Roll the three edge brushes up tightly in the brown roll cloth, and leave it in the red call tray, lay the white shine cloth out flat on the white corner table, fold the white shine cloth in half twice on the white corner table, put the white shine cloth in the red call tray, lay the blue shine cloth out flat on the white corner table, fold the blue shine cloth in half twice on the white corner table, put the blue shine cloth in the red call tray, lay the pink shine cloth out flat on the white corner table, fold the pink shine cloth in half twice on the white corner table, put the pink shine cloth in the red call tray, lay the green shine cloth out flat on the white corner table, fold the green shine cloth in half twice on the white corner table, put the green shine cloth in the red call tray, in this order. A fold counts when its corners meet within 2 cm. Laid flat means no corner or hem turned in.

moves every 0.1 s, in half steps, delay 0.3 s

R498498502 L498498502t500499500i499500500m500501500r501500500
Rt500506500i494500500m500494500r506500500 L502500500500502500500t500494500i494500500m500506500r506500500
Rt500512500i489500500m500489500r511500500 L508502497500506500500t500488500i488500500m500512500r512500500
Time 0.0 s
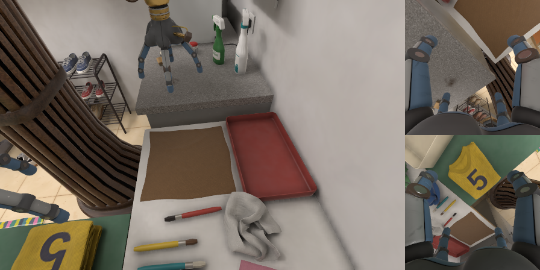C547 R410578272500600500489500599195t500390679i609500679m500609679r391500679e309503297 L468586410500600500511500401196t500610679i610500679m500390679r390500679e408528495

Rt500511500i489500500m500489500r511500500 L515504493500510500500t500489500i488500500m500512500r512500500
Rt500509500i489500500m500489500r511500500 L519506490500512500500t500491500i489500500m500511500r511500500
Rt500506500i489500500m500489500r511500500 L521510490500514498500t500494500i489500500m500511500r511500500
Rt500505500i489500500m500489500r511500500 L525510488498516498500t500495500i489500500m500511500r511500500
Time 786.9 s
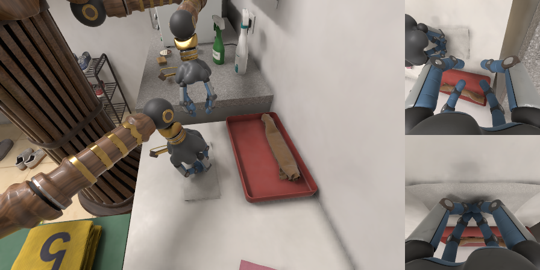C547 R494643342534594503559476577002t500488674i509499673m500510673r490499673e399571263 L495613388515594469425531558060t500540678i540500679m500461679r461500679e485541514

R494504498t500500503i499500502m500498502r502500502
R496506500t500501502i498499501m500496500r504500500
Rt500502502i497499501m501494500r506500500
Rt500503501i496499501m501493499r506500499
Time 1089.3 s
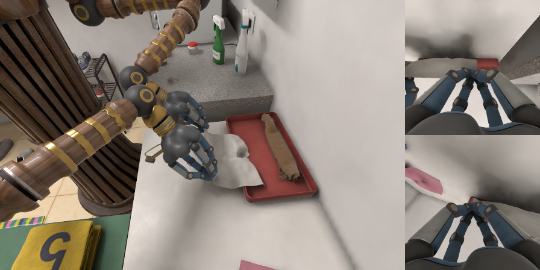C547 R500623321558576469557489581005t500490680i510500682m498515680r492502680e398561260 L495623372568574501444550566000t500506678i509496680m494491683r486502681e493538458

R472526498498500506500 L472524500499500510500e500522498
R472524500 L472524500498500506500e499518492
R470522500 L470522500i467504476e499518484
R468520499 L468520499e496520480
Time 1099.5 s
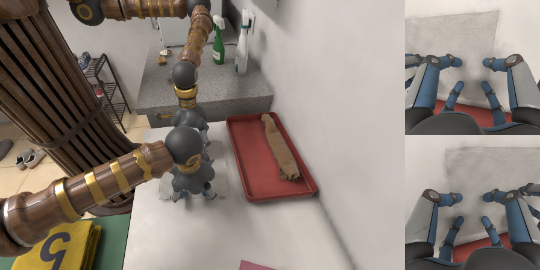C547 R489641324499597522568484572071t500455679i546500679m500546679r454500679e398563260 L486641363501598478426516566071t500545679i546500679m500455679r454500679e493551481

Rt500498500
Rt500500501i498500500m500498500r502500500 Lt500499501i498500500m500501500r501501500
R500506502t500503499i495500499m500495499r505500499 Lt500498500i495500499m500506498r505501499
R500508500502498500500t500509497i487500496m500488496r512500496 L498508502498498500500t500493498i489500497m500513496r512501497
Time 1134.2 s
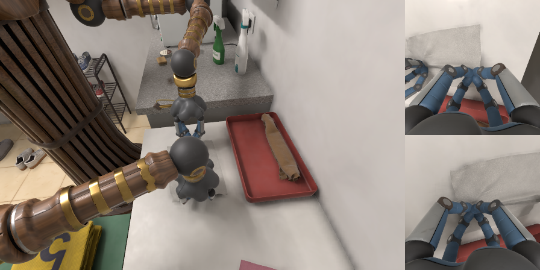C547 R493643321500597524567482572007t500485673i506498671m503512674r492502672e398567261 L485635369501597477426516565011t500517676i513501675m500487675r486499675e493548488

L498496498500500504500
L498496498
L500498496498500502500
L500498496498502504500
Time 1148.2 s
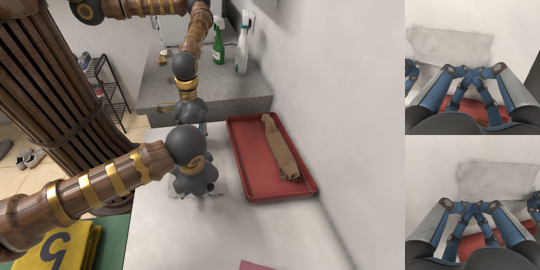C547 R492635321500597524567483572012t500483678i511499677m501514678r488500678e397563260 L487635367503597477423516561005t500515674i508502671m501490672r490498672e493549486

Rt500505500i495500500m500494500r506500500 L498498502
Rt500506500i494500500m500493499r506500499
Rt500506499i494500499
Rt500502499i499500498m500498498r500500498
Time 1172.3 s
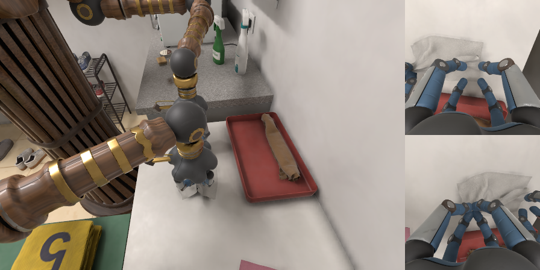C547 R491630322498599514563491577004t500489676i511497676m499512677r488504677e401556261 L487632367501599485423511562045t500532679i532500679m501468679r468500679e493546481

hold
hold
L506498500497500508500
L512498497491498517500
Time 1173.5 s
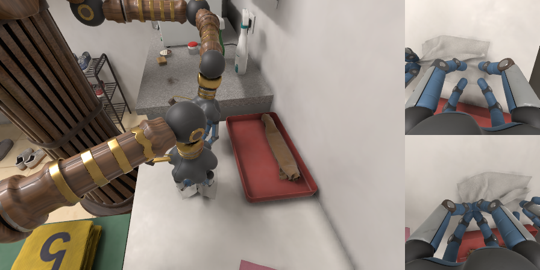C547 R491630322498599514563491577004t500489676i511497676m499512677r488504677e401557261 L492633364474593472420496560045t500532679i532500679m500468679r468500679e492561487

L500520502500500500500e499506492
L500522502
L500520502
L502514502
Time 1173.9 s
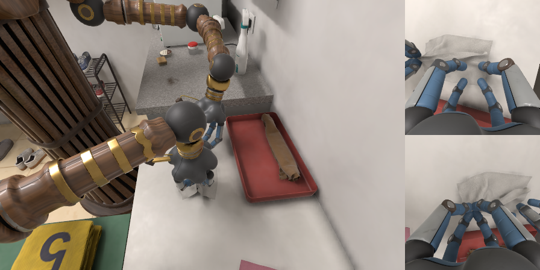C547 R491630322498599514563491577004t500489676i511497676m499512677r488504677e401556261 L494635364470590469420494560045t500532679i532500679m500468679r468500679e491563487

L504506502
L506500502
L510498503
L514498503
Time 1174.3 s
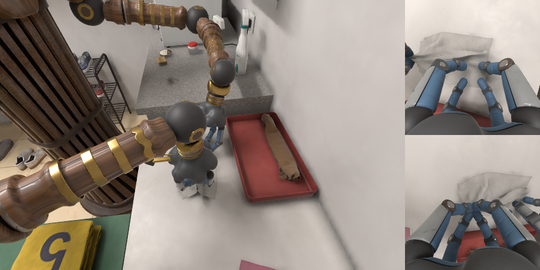C547 R491630322498599514563491577004t500489676i511497676m499512677r488504677e401556261 L494640364470590469420494560045t500532679i532500679m500468679r468500679e491565487

L516498503
L516498503
L516498505
L516498505
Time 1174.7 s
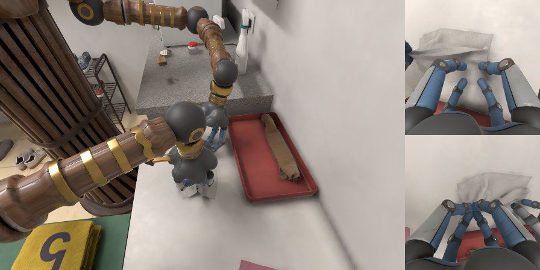C547 R491630322498599514563491577004t500489676i511497676m499512677r488504677e401556261 L497640364470590469420494560045t500532679i532500679m500468679r468500679e491565486

L514498503
L512500503
L508500503
L504496504t500502500i503500500m500498500r497500500
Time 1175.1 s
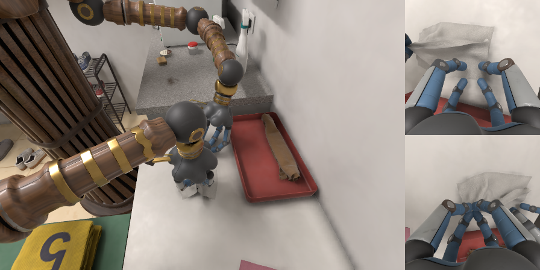C547 R491630322498599514563491577004t500489676i511497676m499512677r488504677e401556261 L501640365470590469420494560045t500532679i532500679m500468679r468500679e491566486

L500492504t500507500i508500500m500492500r492500500
L498486504t500512500i513500500m500488500r487500500
L498482504e504484496
L498480502t500500499i501500500m500499500r499500500e504482496
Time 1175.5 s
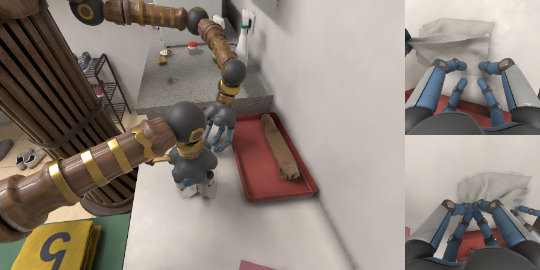C547 R491630322498599514563491577004t500489676i511497676m499512677r488504677e401556261 L503639365470590469420494560047t500533679i533500679m500467679r467500679e491566486

L496482500502500498500t500502499i502500500m500497500r498500500e502490496
L492484499504500494500t500507500i507500500m500493500r493500500
L486486497505502490500t500508500i508500500
L482488497507502485500
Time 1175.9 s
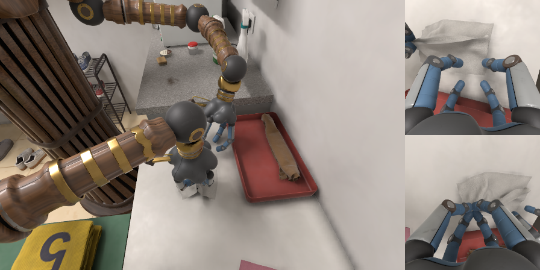C547 R491630322498599514563491577004t500489676i511497676m499512677r488504677e401556261 L503636365470590469420494560064t500542679i542500679m500458679r458500679e491562486

L478488496509502483500
L475486492509502481500
L473488492510502479500
L473490492511500481500
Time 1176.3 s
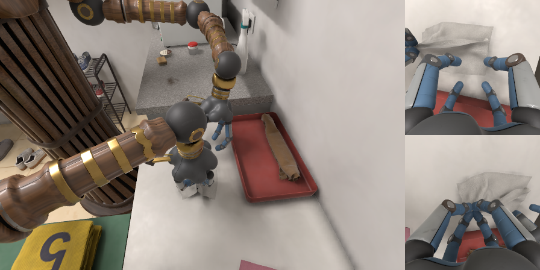C547 R491630322498599514563491577004t500489676i511497676m499512677r488504677e401556261 L500633365478594474420498561079t500549679i549500679m500451679r450500679e492556484

L475490494511500481500
L478490496509502483500e503466466
L482494497507502487500e502472474
L488494497505500492500
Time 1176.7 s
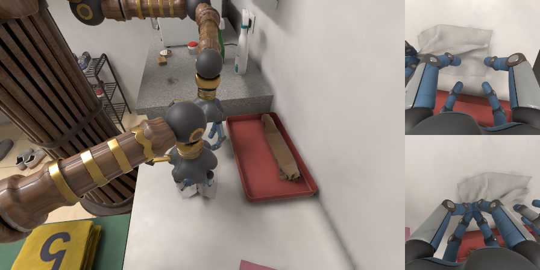C547 R491630322498599514563491577004t500489676i511497676m499512677r488504677e401556261 L496631363492598481421505561080t500550679i550500679m500450679r450500679e494548479

L492496499502500496500
hold
hold
hold
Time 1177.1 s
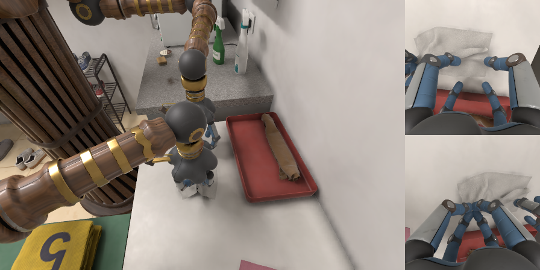C547 R491630322498599514563491577004t500489676i511497676m499512677r488504677e401556261 L493630362501599486422509562080t500550679i550500679m501450679r450500679e494543475

L498500502498500504500t500495500i495500500m500505500r505500500
L498504502495500510500t500495499i492500498m500508498r508500498
L500506502491500517500t500499500i498500500m500502500r502500500
L498506500490500521500t500498499i496500499m500504499r503500499
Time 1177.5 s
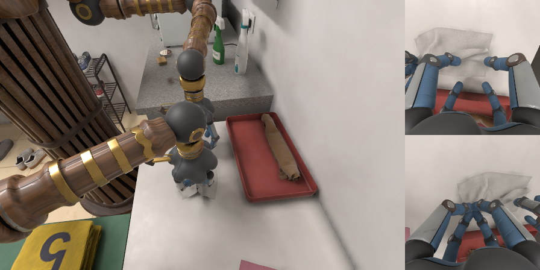C547 R491630322498599514563491577004t500489676i511497676m499512677r488504677e401556261 L492630362501599486422509562079t500549679i550500679m500451679r450500679e494544475

L498508500490500521500t500492498i489500497m500512497r511500497
L498510500492498521500t500499500i499500500m500501500r501500500
L498510500493498517500t500495499i492500498m500507498r508500498
L498510500495500510500t500504502i506500502m500493502r494500502
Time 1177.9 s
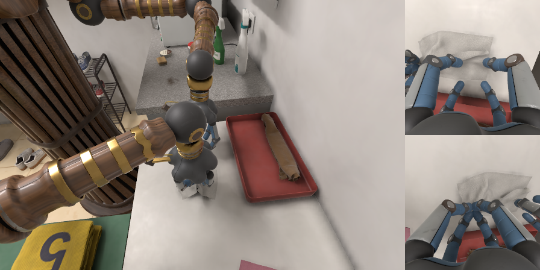C547 R491630322498599514563491577004t500489676i511497676m499512677r488504677e401556261 L492632361488597480421503562070t500545678i544500678m500456678r455500678e493552480

L498512502
L500514502
L500518502e500508494
L500518502e500508494
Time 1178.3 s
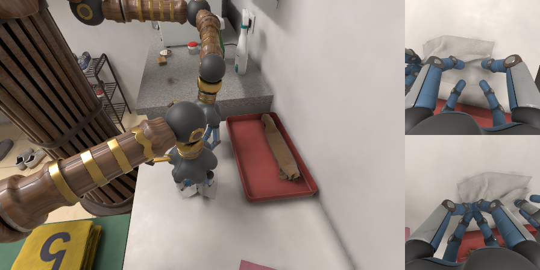C547 R491630322498599514563491577004t500489676i511497676m499512677r488504677e401556261 L491634361477594476421497561063t500542678i540500677m500460678r460500677e493558481

L500514502e500508494
L500512502
hold
hold
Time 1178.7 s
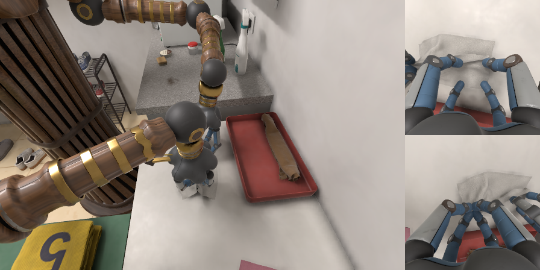C547 R491630322498599514563491577004t500489676i511497676m499512677r488504677e401556261 L492638361478594476421497561070t500545679i544500679m500456679r455500678e493559481

Lr499500501
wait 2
Lr498500501
L498502502
hold
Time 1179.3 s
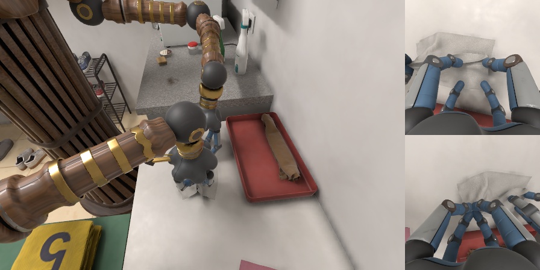C547 R491630322498599514563491577004t500489676i511497676m499512677r488504677e401556261 L492640361478594476421497561070t500545679i544500679m500456679r457500678e492559481

L502502502
L506502502r497500501
L508500501
L510500503r495499502
L514500503
L516500503
L514502505r495498502
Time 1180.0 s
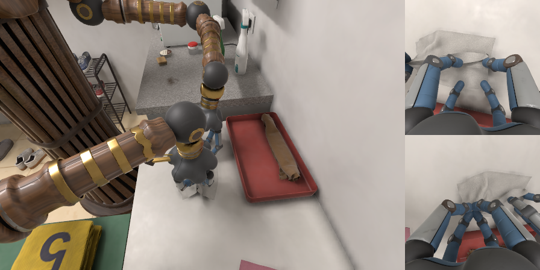C547 R491630322498599514563491577004t500489676i511497676m499512677r488504677e401556261 L494640361478594476421497561070t500545679i544500679m500456679r457501678e492560481

L514502505r494498502
L516502503
L514502503r493499502
R500498502 L512500503r492499502
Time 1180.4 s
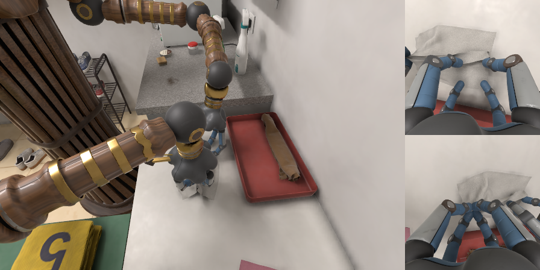C547 R491630322498599514563491577004t500489676i511497676m499512677r488504677e401556261 L497640362478594476421497561070t500545679i544500679m500456679r458500678e492560481

L510500503
L506502502r492499502
L502502502r492499502
Lr491498502
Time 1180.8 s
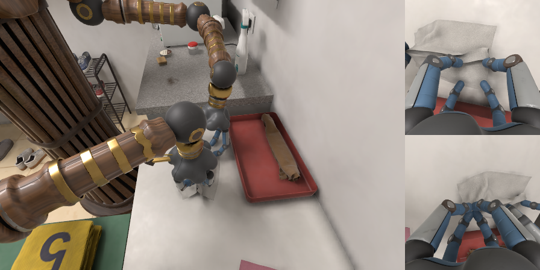C547 R491630322498599514563491577004t500489676i511497676m499512677r488504677e401556262 L500640362478594476421497561070t500545679i544500679m500456679r457500678e492560480

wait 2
L502502502r491499503
L506502504
L508502503
L508502503r491499503
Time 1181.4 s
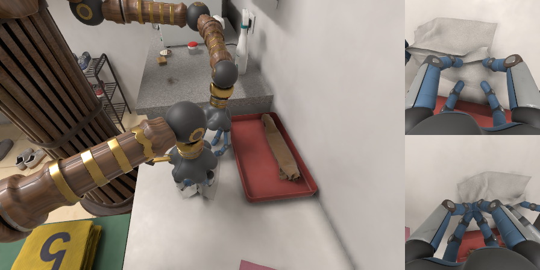C547 R491630322498599514563491577004t500489676i511497676m499512677r488504677e401556262 L501640362478595476421497561070t500545679i544500679m500456679r456500678e492560480

L510502503
L512502503e500502496
L510502503r491499503e500502496
L508504503e500502496
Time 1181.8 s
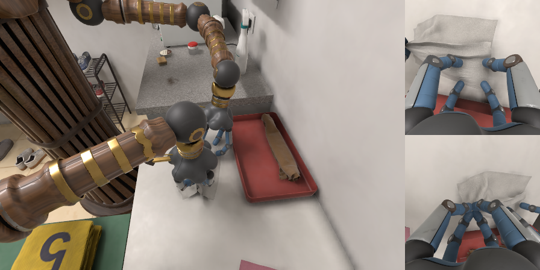C547 R491630322498599514563491577004t500489676i511497676m499512677r488504677e401556262 L503640362478595476421497561070t500545679i544500679m500456679r456500679e492560480

L508504503e500508494
Le500508494
L502502502
Lr490499503
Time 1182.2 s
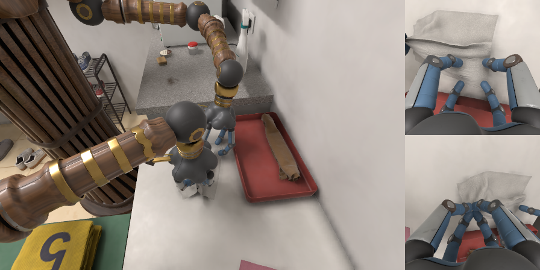C547 R491630322498599514563491577004t500489676i511497676m499512677r488504677e401557262 L505640363478595476421497561070t500545679i544500679m500456679r456500679e493559480

hold
L500504502
L500502502t500501500i501500500m500499500r489499502
L500498502
L500492502
L500486502i501500500r491499502
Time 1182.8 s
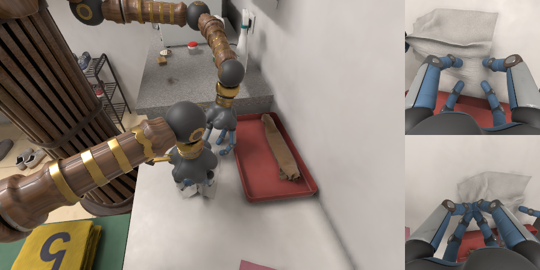C547 R491630322498599514563491577004t500489676i511497676m499512677r488504677e401556262 L506639363478595476421497561070t500545679i544500679m500455679r455500679e493559479

L498482502
L494480502500500498500r501500500
L490478501502500494500r507501498
L484478499505500490500r509501498
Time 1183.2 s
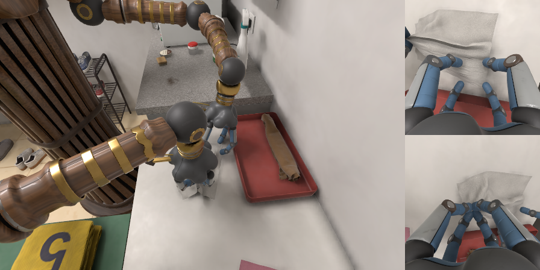C547 R491630322498599514563491577004t500489676i511497676m499512677r488504677e401556262 L506637363478594476421497561071t500546679i546500679m500455679r445499681e493558480

L478480500505500486500
L476484500505502486500e503468490
L476488500505502486500
L476494496505500488500
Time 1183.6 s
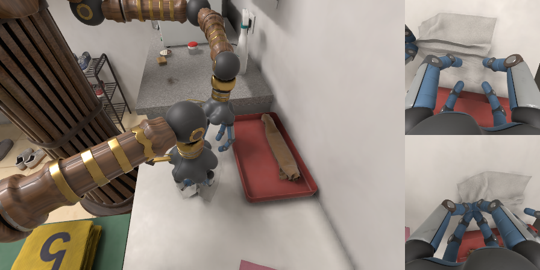C547 R491630322498599514563491577004t500489676i511497676m499512677r488504677e401556262 L503633362485596478421502561071t500546679i546500679m500455679r453500679e493553480

L474498496505500490500
L471502494505500492500
L471502492503500492500
L471502490504500494500
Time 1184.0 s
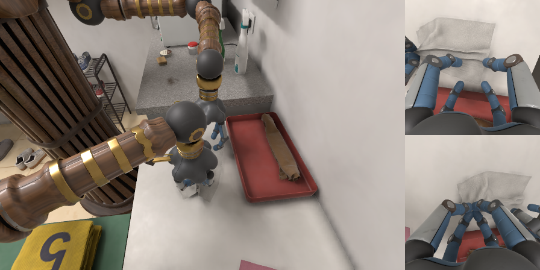C547 R491630322498599514563491577004t500489676i511497676m499512677r488504677e401556262 L498632362494598482422507562071t500546679i546500679m500455679r454500679e494547478

L473504492504500494500
L480506496e500496480
L486506497
L492508499500500498500
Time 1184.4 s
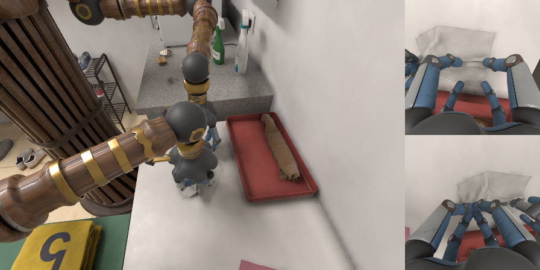C547 R491630322498599514563491577004t500489676i511497676m499512677r488504677e401556262 L493633360500599485422509562071t500546679i546500679m500455679r454500679e494546473

L494510500
L496512502
L496514502
L496516502
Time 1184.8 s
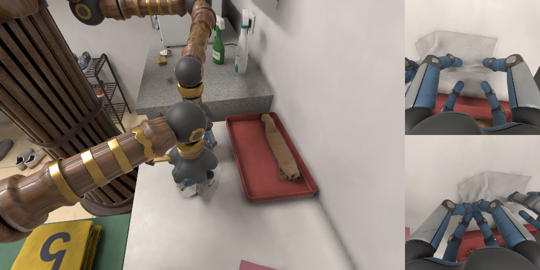C547 R491630322498599514563491577004t500489676i511497676m499512677r488504677e401556262 L491635359501599486422510562071t500546679i546500679m500455679r454500679e494546471

L498516502
L498516504
L498514502
L498510502
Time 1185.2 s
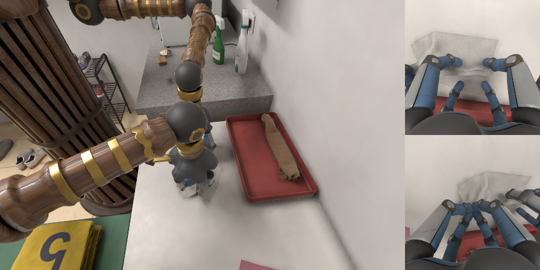C547 R491630322498599514563491577004t500489676i511497676m499512677r488504677e401556262 L490639359501599486422510562071t500546679i546500679m500455679r454500679e494548471

L498506502
L498502502
hold
hold
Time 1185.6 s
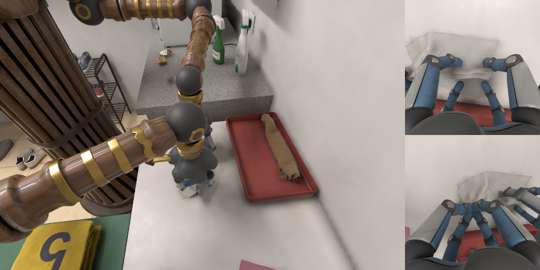C547 R491630322498599514563490577004t500489676i511497676m499512677r488504677e401556262 L490641359501599486422510562071t500546679i546500679m500455679r454500679e494550471

Lt500498499i498500499m500502499r504500499
L498496500500502500500t500492497i490500497m500510497r512500496
Lt500485495i480500493m500520493r521500492
Lt500481492i473500488m500527488r527500488
Lt500504502i505500503m500495503r495500503
L498498502t500506504i507500505m500493505r493500505
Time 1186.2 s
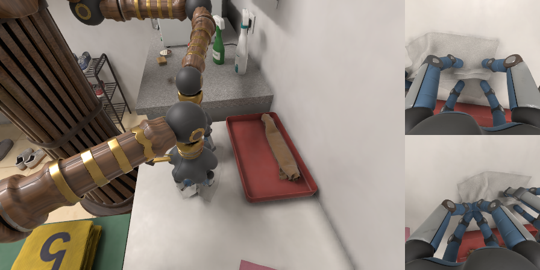C547 R491630322498599514563491577004t500489676i511497676m499512677r488504677e401556262 L490641359501599486423510563054t500538676i537500676m500464676r465500676e494550471

Lt500502502i502500503m500498503r497500503
Lt500504502i507500503m500492503r492500503
hold
hold
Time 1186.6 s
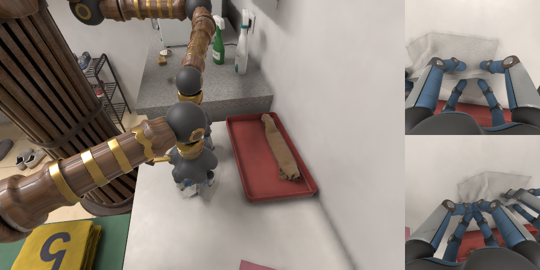C547 R491630322498599514563490577004t500489676i511497676m499512677r488504677e401556262 L490641359501599486423510563050t500536677i534500676m500467676r467500676e494550471

Lr496500501
hold
hold
Lt500499500i499500500m500501500r501500500
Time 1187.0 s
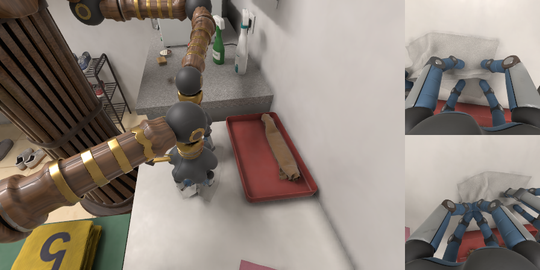C547 R491630322498599514563490577004t500489676i511497676m499512677r488504677e401556262 L490641359501599486423510563062t500540679i540500679m500459679r460500679e494550471

L498498502500498500500i497500499m500503499r503500499
Lt500500501i499500500m500501500r500500501
Lt500498499i497500499m500503499r503500499
Lt500493498i490500497m500510497r509500497
L498500500t500496500i498500500m500502500r503500500
Lt500496499i495500498m500505498r505500498
Lt500502501i504500502m500496502r496500502
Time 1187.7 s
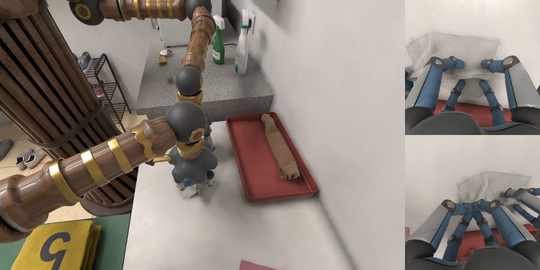C547 R491630322498599514563490577004t500489676i511497676m499512677r488504677e401556262 L490641359501599486422510562058t500539678i538500678m500462678r462500678e494550471

Lt500498500i498500500m500502500r502500500
Lt500502501i504500502m500496502r497500502
L498498504t500501500i500500501m499500500r500500501
L498498506t500495498i492500497m500508497r508500497
L498498506t500497500i498500500m500502500r503500500
L498500506t500497501i497500501m500502501r504500501
